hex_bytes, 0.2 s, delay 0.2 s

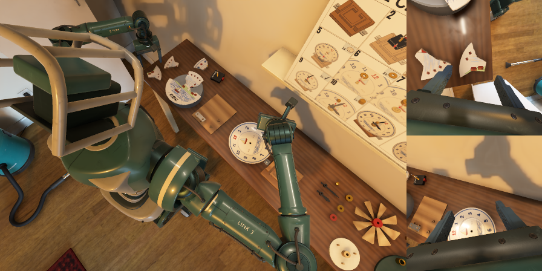R 211 701 337, 19 77 61, 96 0 -29, 83. L -312 815 721, -8 99 -15, -92 -13 -38, 84. Base. Camera 906, -6 93 37, 100 6 0

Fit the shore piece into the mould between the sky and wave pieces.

8008008008008008003F67E97F885F7F17F77E83C5800800800
